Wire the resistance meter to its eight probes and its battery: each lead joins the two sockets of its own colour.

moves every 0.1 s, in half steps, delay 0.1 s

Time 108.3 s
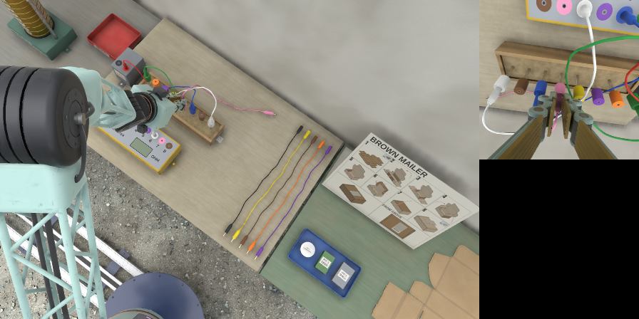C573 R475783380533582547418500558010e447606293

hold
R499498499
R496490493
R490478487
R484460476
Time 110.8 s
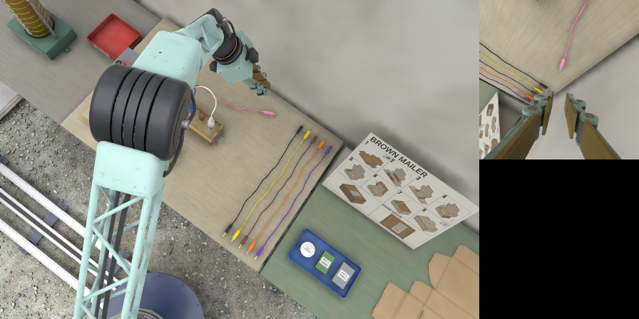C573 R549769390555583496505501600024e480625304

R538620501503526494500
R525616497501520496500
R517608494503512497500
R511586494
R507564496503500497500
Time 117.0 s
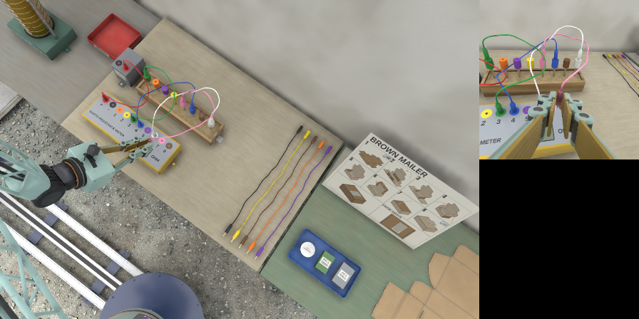C573 R449783339563556553565500424011e397615290

R526558542
R528526543
R520506528
R507500513
hold
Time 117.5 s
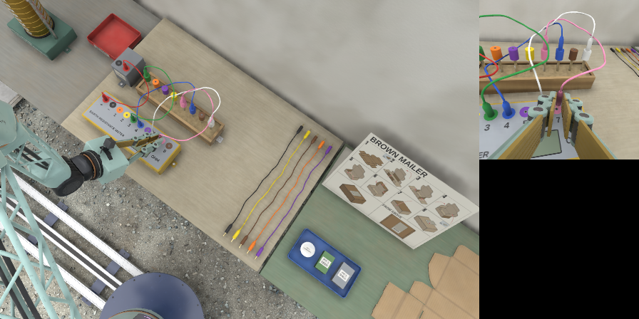C573 R455794348562558553565500424011e402627302

hold
hold
R500504500
R500510500
R500518500
R500522500
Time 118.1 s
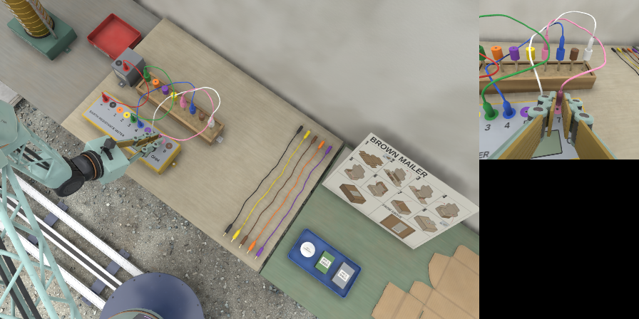C573 R455795348562558553565500424011e403628303

R500524500
R500524500500498500500
R500522500
R501522499
R501518499
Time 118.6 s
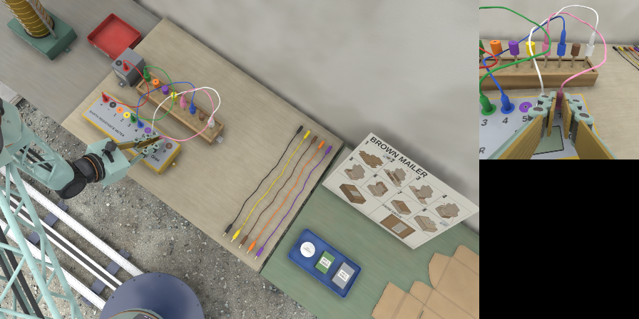C573 R455799348562556554566500424011e401634306

hold
R500506500
R500498500
hold
R501498499
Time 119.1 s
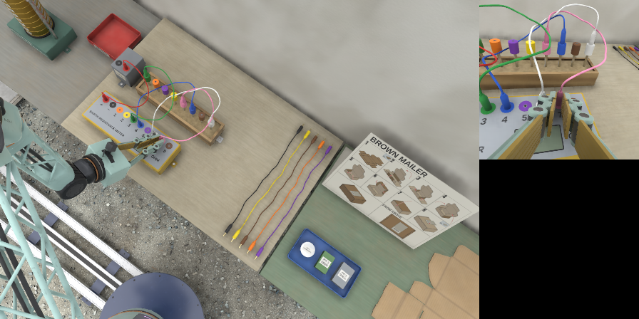C573 R455800348562557554565500424011e401634306

R500498500
hold
R500498500499502499510
R500500500500500500506
hold
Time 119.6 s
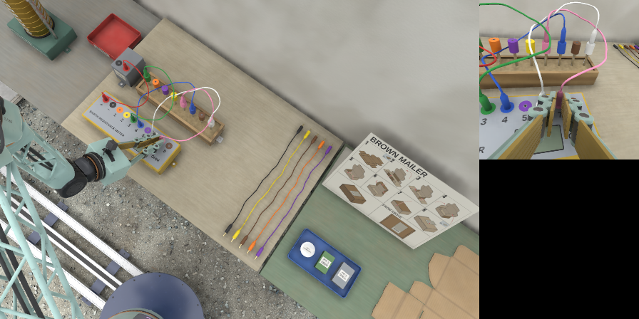C573 R455800348562558553565500424011e402633306

hold
R499500499
R491494492
R483484483
R468470472
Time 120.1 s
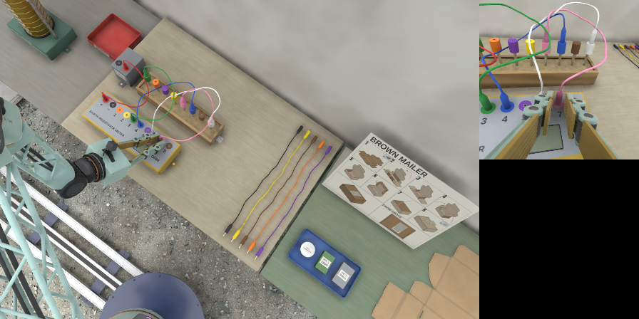C573 R454799347562558553565500424021e401632305

R461460463500502500507
R461450448500514500500
R475448440500528500500
R503454436499544499500
R531464439499556499500
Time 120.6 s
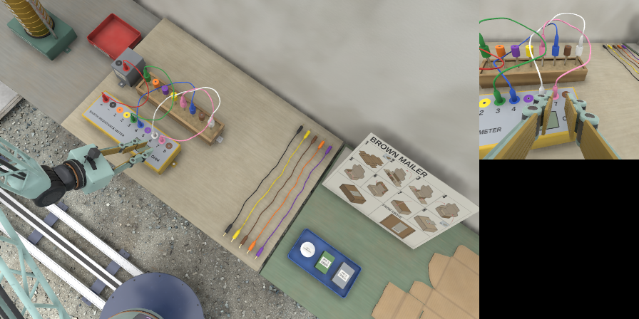C573 R446789336565558549559501419024e392622294

R550476442499564499500
R557484447499570499500
R563492452499574499500
R570498456497578500500
R574500455497584500500
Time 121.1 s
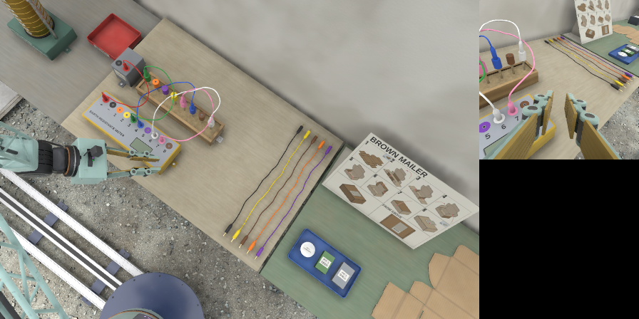C573 R457782322581558508509501400024e398618293

R574500457499586499500
R573502459499584499500
R573504462499578499500
R573504465499574499500
R567504465499570499500
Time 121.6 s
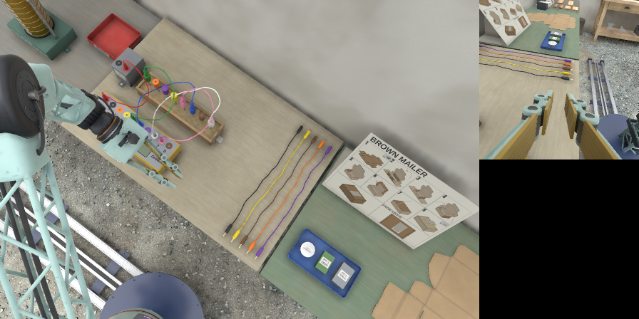C573 R476782311566558452441500419024e427624306

R567504465500568500500
R566504463500566500500
R567506462500564500500
R566508460497562500500
R567508459499560501500
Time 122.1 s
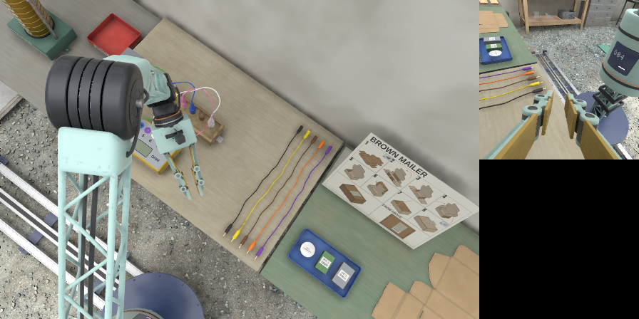C573 R493783301527558423406500467024e463630310

R566512460500558500500
R566514458500558500500
R566522455500556500500
R567532451500556500500
R565540449500554500500
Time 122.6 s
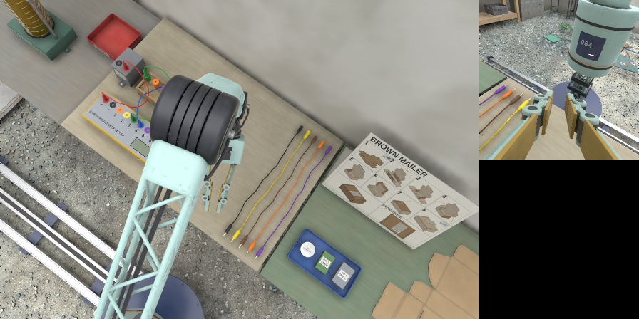C573 R509787291484557420402500520024e501635304

R560556452500550500500
R551572455500542500500
R536576462501526499500
R524566475501510499500
R508540489
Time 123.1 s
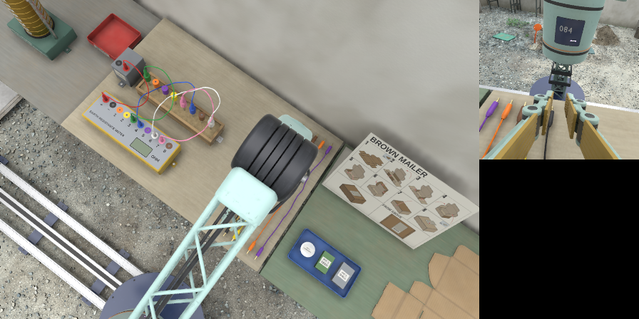C573 R524802278452556432418499557024e533648293

R503518497
hold
hold
R500514503501496496500
R500528503501494496500
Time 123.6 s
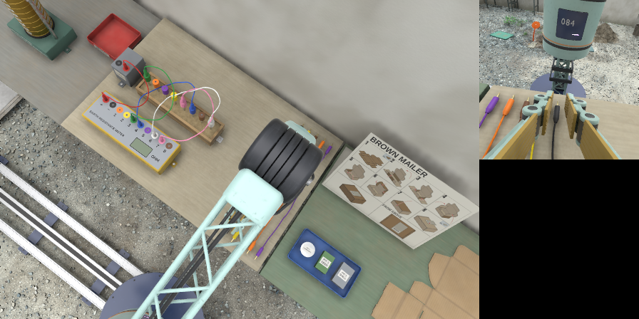C573 R525807277453557433418499557024e535652294

R499536501
R500534500
R500526500
R500518500
hold
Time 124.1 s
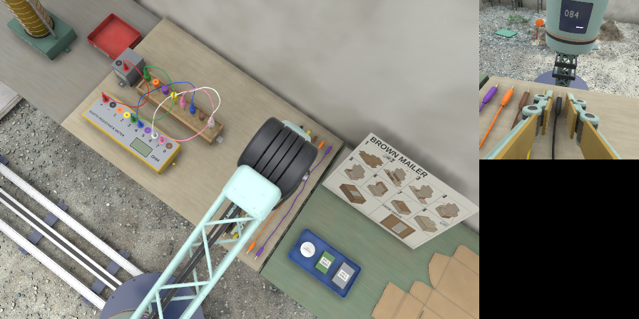C573 R525815277455558432417501555024e535658297

R500502500
hold
R500500500500500500476
hold
hold
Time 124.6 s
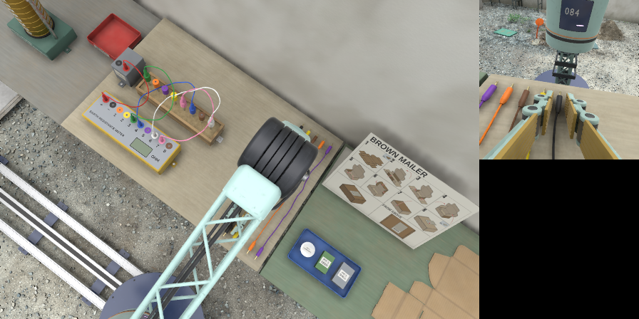C573 R525816277455558432417501555024e535658297

hold
hold
hold
hold
hold
R502470504
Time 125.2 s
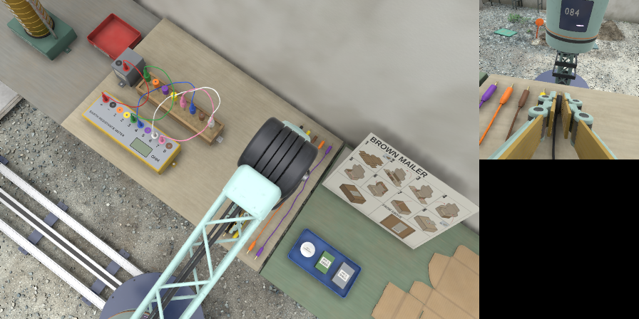C573 R525816277455558432417501555011e535658297

R504436510
R508408521506500497500
R506400534507500496500
R508396555508500494500
R513396573510500493500
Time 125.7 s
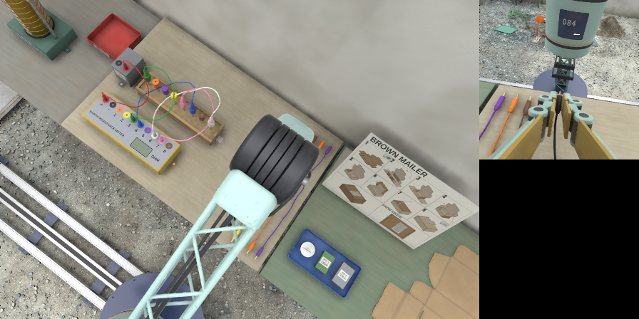C573 R526797282457563435417501555011e531643292

R514400586511500494500
R513406590513502493500
R512410595514502491500
R512414597515500490500
R513418602518500490500
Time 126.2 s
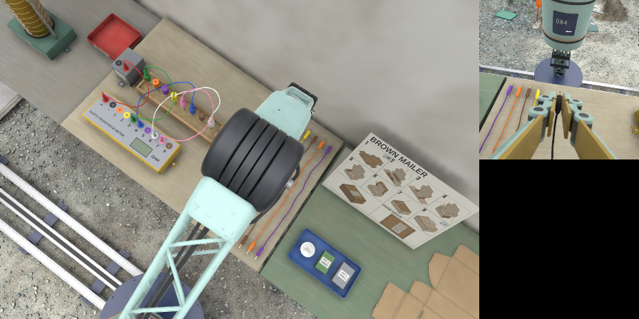C573 R530771305463573443417501555011e519624286

R512426606520502488500
R511434610521502487500
R511444613521500487500
R509452617524500487500
R508462619524502487500
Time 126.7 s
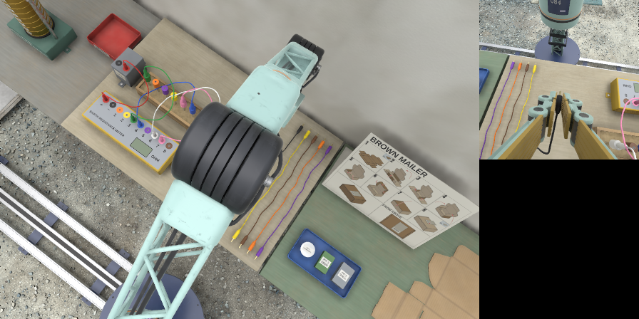C573 R533754333473586456417502555011e509615284

R507470620525502485500
R502478622527500484500
R491482622527500484500
R478484621528500482500
R461488618528500482500
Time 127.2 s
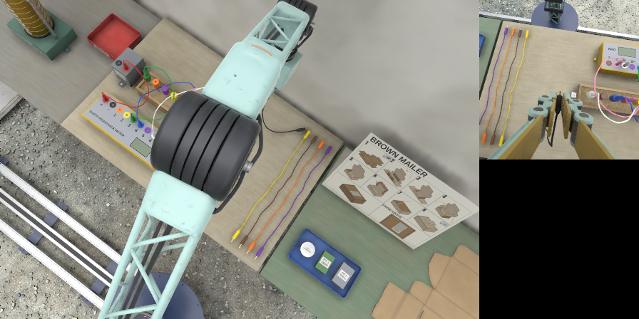C573 R533746363484595474417502556011e502615288

R444488613529502484500
R426492603531502482500
R413492594531500482500
R401494583529500484500
R393496574528500485500
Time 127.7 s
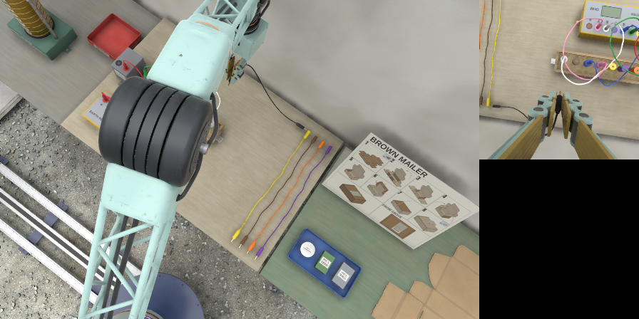C573 R516743390499600495418502557011e486611291

R387500569527500484500
R382498565527500484500
R381500563525500485500
R382500562524500487500
R381502563524498487500
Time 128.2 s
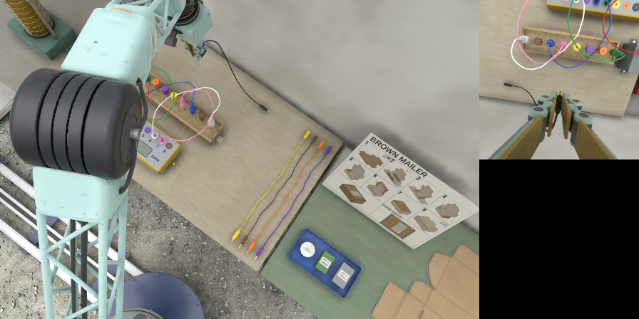C573 R487743407513598515418502558011e465605290

R381504563522498488500
R380504562522500488500
R380506559522500488500
R375512552521498490500
R372516544521498490500
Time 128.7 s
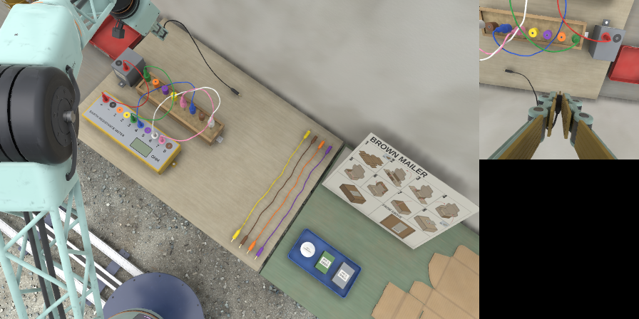C573 R457743422524592532419501558011e444606293

R370524528518498490500
R371534510518500490500
R379550484517500491500
R390564464513498493500
R411586459508498494500
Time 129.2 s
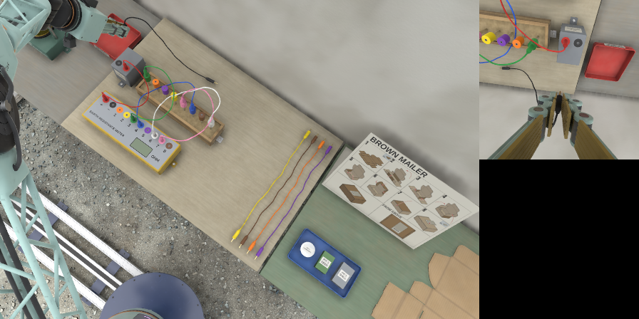C573 R425752425532583545419500558011e421611295

R434604467
R461612482
R481604490
R493588496
R497570497
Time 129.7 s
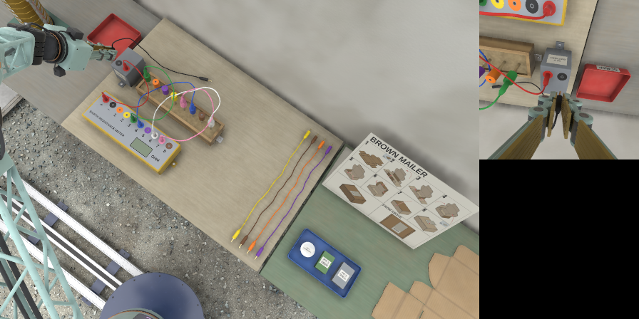C573 R413777419535581547419501558011e408622301

R499540499
R500514500
hold
hold
R500502500
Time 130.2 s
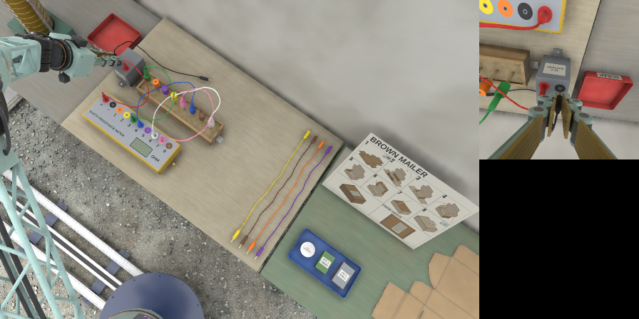C573 R413784419534582547418500558011e407628304

hold
hold
R500506500
R501512501
R501520501
R500522500
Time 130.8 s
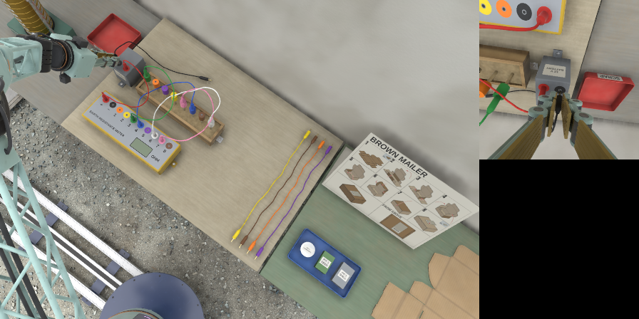C573 R413786420534582547418501558011e407629305

R500524500
R500524500501500501500
R500526500
R500528500
R500526500
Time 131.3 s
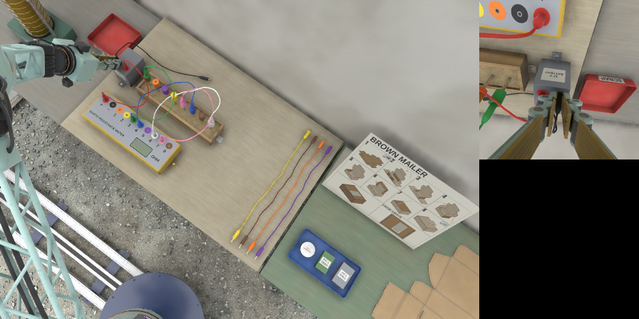C573 R413791419534581548418500558011e406632306

R500518500
R500508500
R501500499
R501498499
R500498500
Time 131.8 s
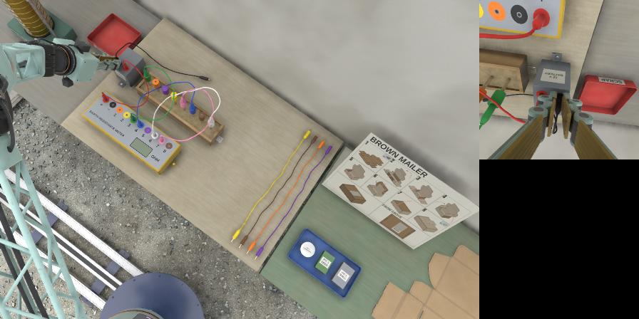C573 R413791419534581547418500558010e406632306

R500498500
hold
R500498500500500500510
R500500500500498500507
hold
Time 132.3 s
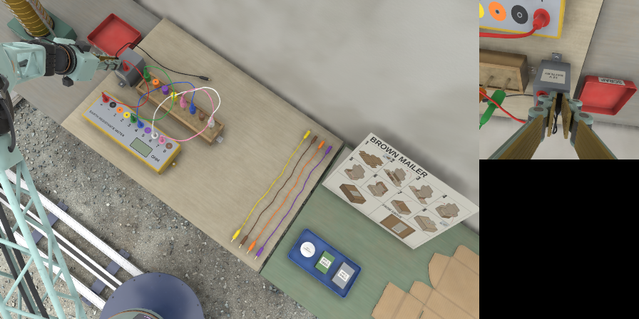C573 R413791419533582547418500558011e407632307

hold
R499498499
R496490493
R491478486
R484458476
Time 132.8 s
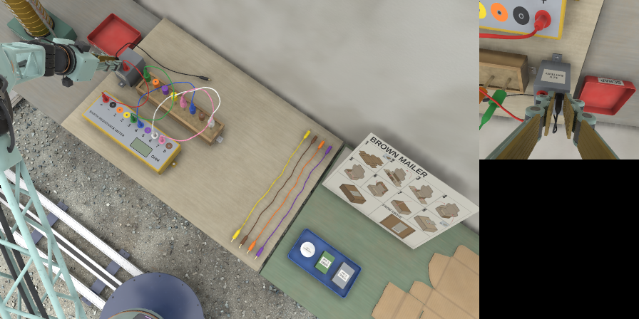C573 R412790419533582547418500557018e407631306

R480442469500502500506
R488422466500506500500
R502408472499512501500
R531396485496520502500
R557392499496528502500
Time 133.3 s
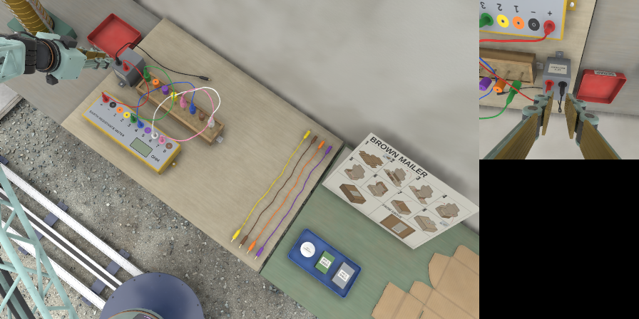C573 R410771411535581546421499561024e406618296

R585408512497534503500
R605426520497538503500
R619456529497540503500
R628478531497542503500
R632498533497546503500
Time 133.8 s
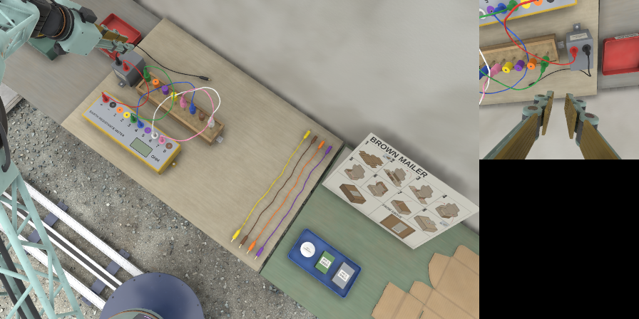C573 R434752415544584532443498582024e418611294

R632512533499546501500
R629524533499546501500
R628534531499546501500
R624552530499544501500
R614570526501542501500
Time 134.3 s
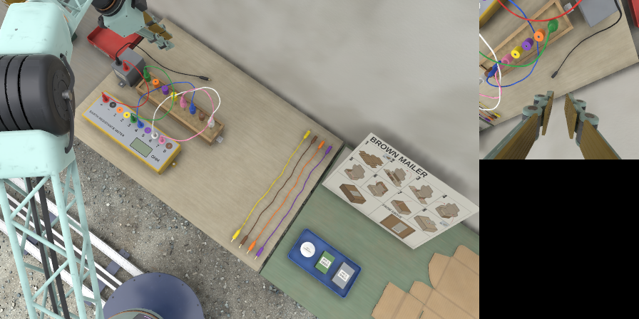C573 R467756423548587510481499598024e434626308

R599588518503542500500
R584604514501538499500
R562620507500534500500
R545628502500530500500
R530626498501524499500
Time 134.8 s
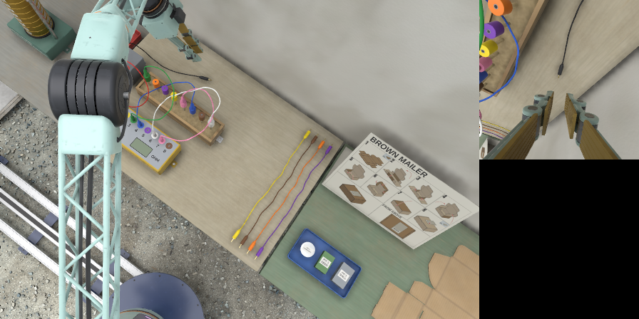C573 R489781426546588492516501599024e448655324

R520616494501516499500
R511596494503508500500
R507570496
R503538497
hold
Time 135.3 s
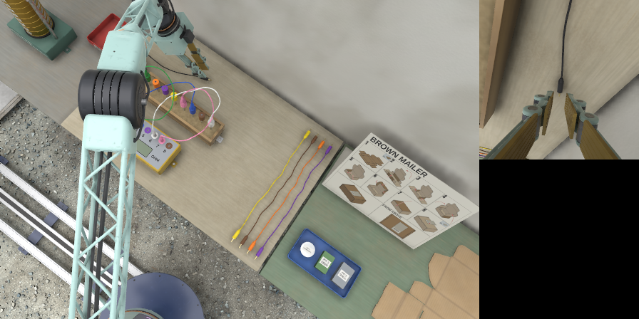C573 R493806425545588487527501596024e452676331

hold
hold
R499516501500498500500
R497530503
R497540503500498500500
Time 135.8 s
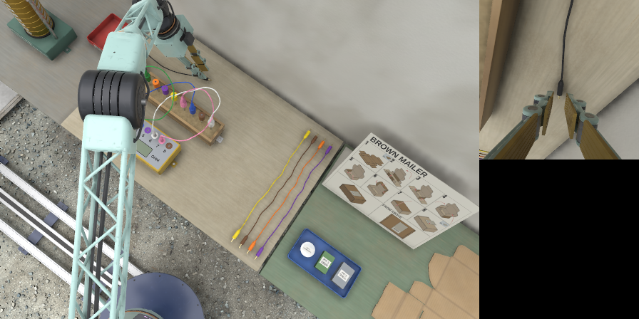C573 R493808425545588488526500597024e452677331

R499534501
R500526500
R500518500
R500506500
hold
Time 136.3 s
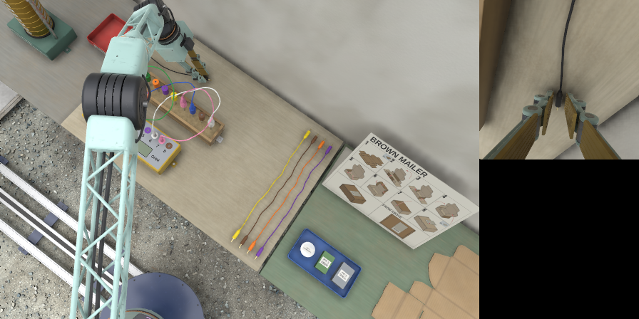C573 R492815425545588488525500597024e451682333

hold
R500500500500500500476
hold
hold
hold
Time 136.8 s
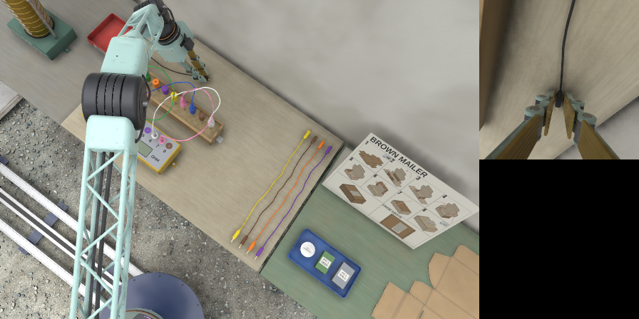C573 R492815425545588488525500597013e451682333

hold
hold
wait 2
R499470499
R496438496500496500500
R489406492494484497500
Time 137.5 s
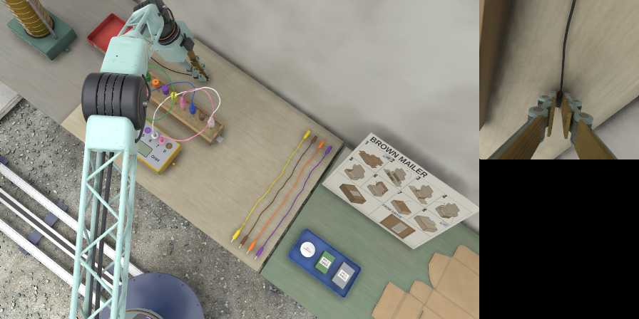C573 R492814425546588488525500597011e451681332

R483398486487470493500
R477388483480458486500
R471380484477448483500
R466380484471440481500
R460384481467436477500
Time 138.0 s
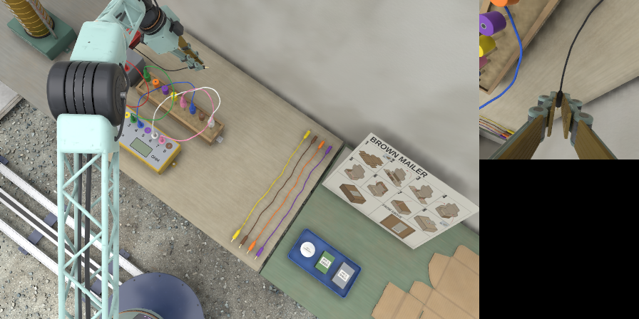C573 R488787422554584495495509599011e444656325

R450394477464434474500
R437404473460430473500
R427420469456430471500
R422436469454432470500
R419452469453434468500
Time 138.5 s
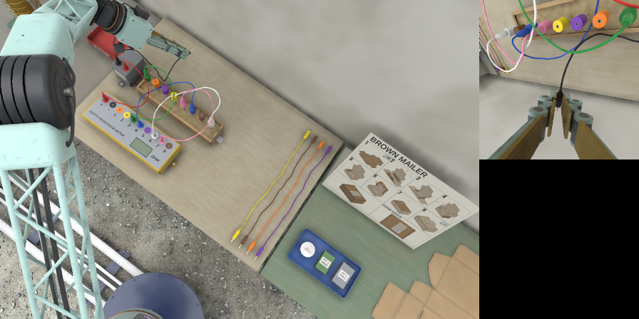C573 R474761416569572510445543572011e428633312

R419460469451434467500
R419466469453436466500
R420472471454436467500
R420478471453438466500
R419480469453438463500
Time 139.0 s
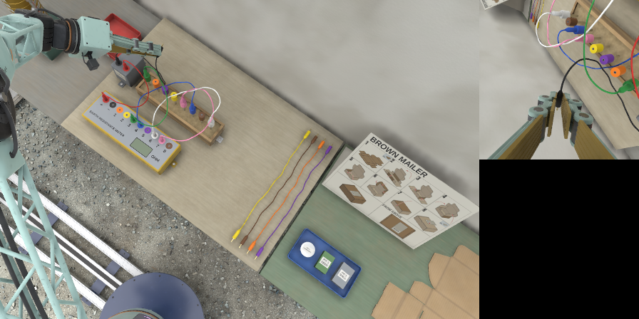C573 R453751408577558528438578508011e411622301

R419482469454440461500
R420484462454442461500
R423490456453442460500
R424496452454442459500
R427504446454444456500
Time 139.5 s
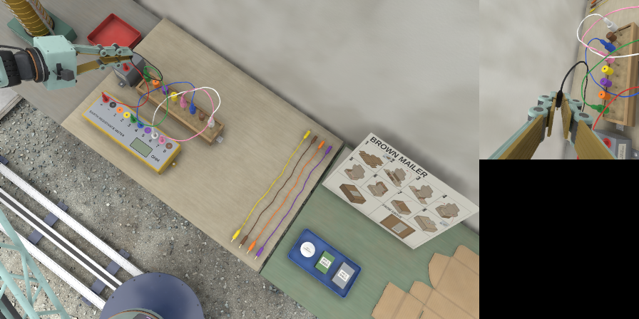C573 R432746399574547549481583448011e398614290

R429510438454444456500
R435520429452446454500
R439530425452446454500
R441548426454448453500
R445568433455450454500
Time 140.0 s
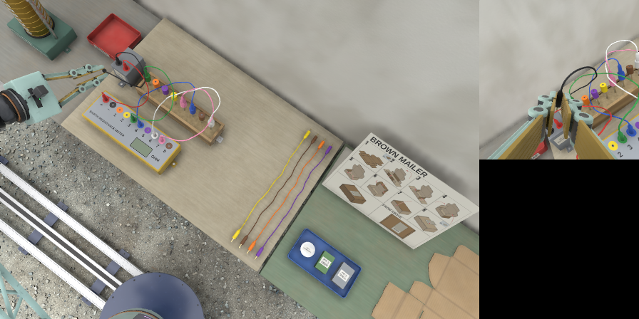C573 R414750383562543566545549426011e388608280

R454594450458456457500
R465612467462464464500
R480626486474476475500
R494626500484486488500
R507616515493494496500
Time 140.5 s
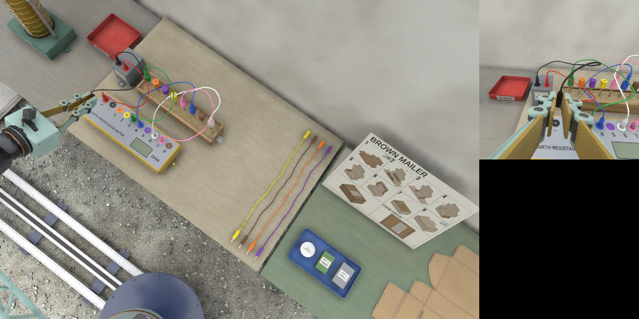C573 R403774371552545572580503440011e376621284

R520596528
R529560539
R532526545
R522506529
hold
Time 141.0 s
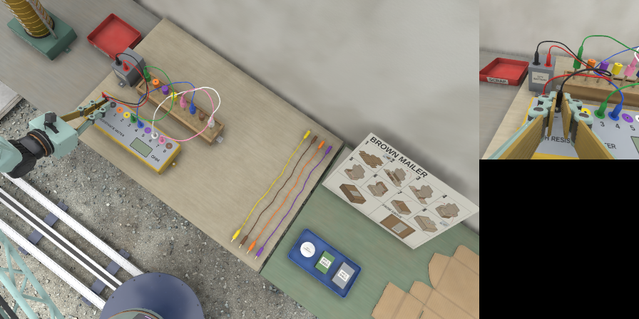C573 R408794379552546572581499442011e375640298

R501498501
hold
hold
hold
R497504500
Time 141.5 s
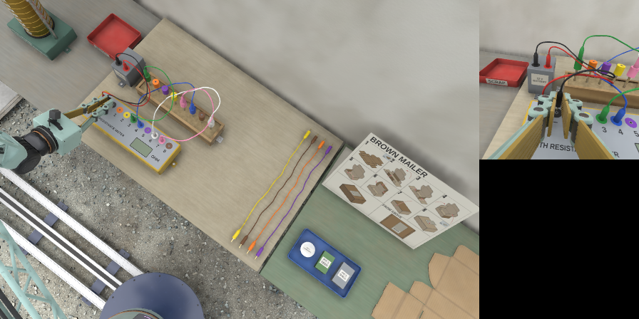C573 R409794380551547572582500442011e377639299

R497510500
R499518501
R500522500
R500524500
R500526500
